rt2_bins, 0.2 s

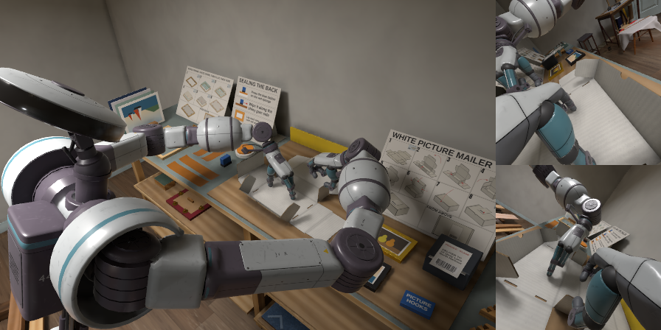R 838 -61 98, 2 21 -98, 10 97 21, 21, tips 24 29 134, 25 87 135, 8 54 93. L 765 76 29, 1 -1 -100, 3 100 -1, 74, tips 22 8 152, 21 -117 154, 9 -54 91. Base. Camera -41 -705 938, 52 64 -57, 73 -68 -9

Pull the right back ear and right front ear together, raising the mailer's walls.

0 129 128 128 129 133 124 209 128 128 128 127 129 128 128 128 128 128 128 134 128 128 128 130 128 128 128 128 128 128 128 128 128 128 128 128
